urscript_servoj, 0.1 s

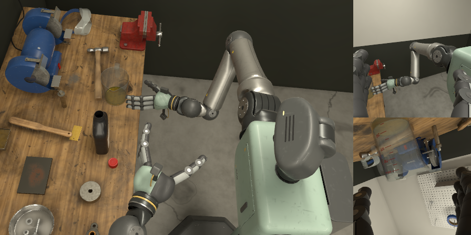R joints 10 84 -82 126 83 -37 -29, 449 -498 155, 89 -39 -21, 44 87 22, 126, tips 0 -75 145, 23 74 147, 0 74 147, -23 74 147. L joints 139 48 -131 122 37 43 -154, 347 -29 588, -38 -92 -7, -92 39 -8, 126, tips 0 76 145, 23 -74 147, 0 -74 147, -23 -74 147. Torso joints 854. Camera 424 362 1335, -9 -53 -84, -99 -2 12
servoj([0.1790, 1.4596, -1.4260, 2.2045, 1.4491, -0.6520, -0.5013]) # right
rq_move(0) # right
set_thumb([0.000, -0.075, 0.145]) # right
set_index([0.023, 0.074, 0.147]) # right
set_middle([0.000, 0.074, 0.147]) # right
set_ring([-0.023, 0.074, 0.147]) # right
servoj([2.4301, 0.8415, -2.2854, 2.1361, 0.6390, 0.7452, -2.6795]) # left
rq_move(0) # left
set_thumb([0.000, 0.076, 0.145]) # left
set_index([0.023, -0.074, 0.147]) # left
set_middle([0.000, -0.074, 0.147]) # left
set_ring([-0.023, -0.074, 0.147]) # left
set_torso([0.854])

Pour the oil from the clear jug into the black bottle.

servoj([0.1629, 1.4590, -1.4105, 2.2017, 1.4489, -0.6483, -0.0407]) # right
